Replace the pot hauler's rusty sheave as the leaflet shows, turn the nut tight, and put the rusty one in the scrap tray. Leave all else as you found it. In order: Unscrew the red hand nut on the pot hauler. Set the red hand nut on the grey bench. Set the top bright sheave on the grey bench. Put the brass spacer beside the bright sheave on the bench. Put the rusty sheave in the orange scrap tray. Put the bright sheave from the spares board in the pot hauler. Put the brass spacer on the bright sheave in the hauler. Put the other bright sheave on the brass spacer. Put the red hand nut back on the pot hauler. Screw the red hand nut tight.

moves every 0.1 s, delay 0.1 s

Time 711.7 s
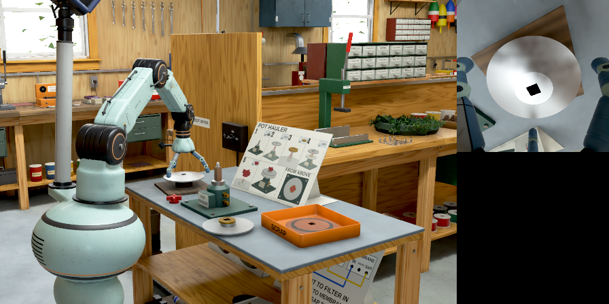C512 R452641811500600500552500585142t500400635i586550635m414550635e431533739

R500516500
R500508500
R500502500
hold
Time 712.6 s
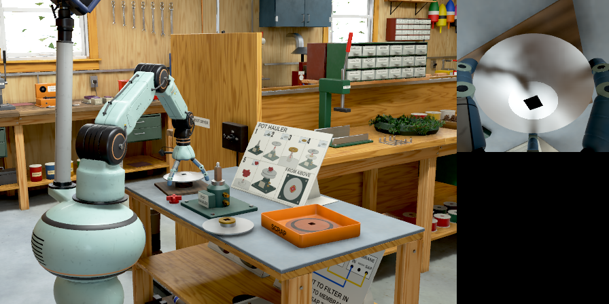C512 R452647811500600500552500585142t500405638i583548638m417548638e432537741

Rt500505503
Rt500504502i491495505m509495505
Rt500515506i475485511m525485511
Rt500526508i459476512m540477512
Rt500530509i456475511m543475511
Rt500529508
Rm542476510
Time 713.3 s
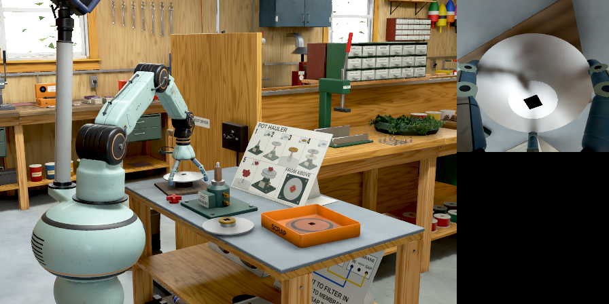C512 R452646811500600500552500585142t500411641i579546640m421546640e432537741

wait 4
R500502500
R500506500
R500511500
R499515499
R499519499500500499500
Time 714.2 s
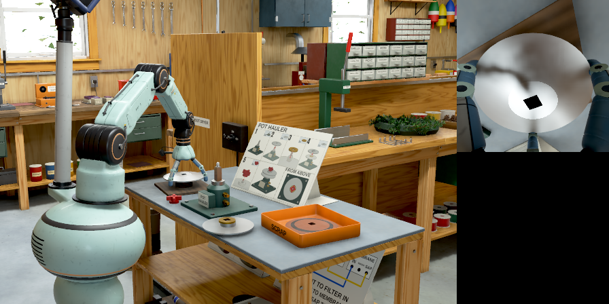C512 R452647811500600501552500585142t500410641i579545640m422545640e432537741

R500520499499500502500
R500519499497500505500
R500518500495500501500
R499517500494500497500
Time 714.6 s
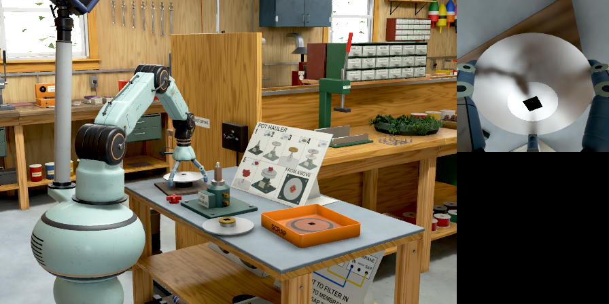C512 R452647811498600501552500585142t500410640i579545640m422545640e432538741

R499513499496500498500
R499509499499500500500
R500505499500500501500
R500501499
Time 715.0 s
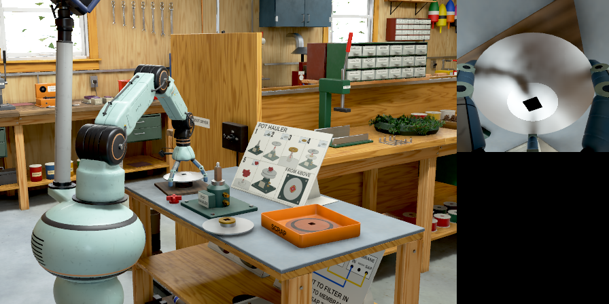C512 R452648811500600500552500585142t500410640i578545640m422544640e432538741

R500499499
R499497499500500500500
R499494499
R500492500
